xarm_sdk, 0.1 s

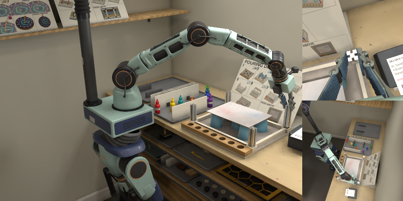R 656 -422 1012, 50 1 -87, 2 -100 1, 23. Base. Camera -726 -1227 1647, 55 75 -37, 80 -60 -4
arm.set_servo_cartesian([655.5, -422.0, 1012.0, 179.7, -30.1, 1.3])
arm.set_gripper_position(144)
base.move(0.0, 0.0, 0.0)

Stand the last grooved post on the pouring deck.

arm.set_servo_cartesian([656.3, -421.1, 1006.7, 179.5, -29.7, 1.7])
arm.set_gripper_position(71)
